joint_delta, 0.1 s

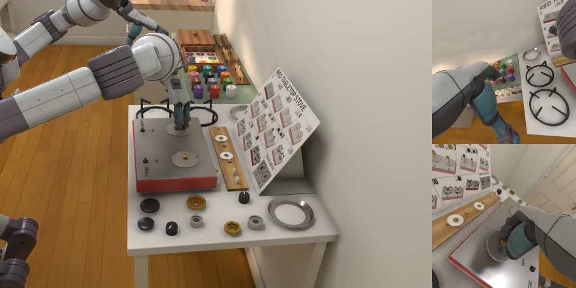R joints 151 1 -111 82 -79 108 -28, 742 108 92, -1 0 -100, 17 -99 0, 19, tips 21 38 154, 34 78 155, 9 78 154. L joints 129 76 -59 120 73 -100 57, 643 415 243, 1 0 -100, -94 -34 -1, 119, tips 22 29 142, 30 -145 144, 6 -145 145. Torso joints 268. Base. Camera 576 -1195 843, 19 82 -53, 98 -18 8

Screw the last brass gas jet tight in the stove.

R514561516627355397288499t500500500i500500499m500501501 L500499500500499499500500t500501500i500500499m500500500 B500500500
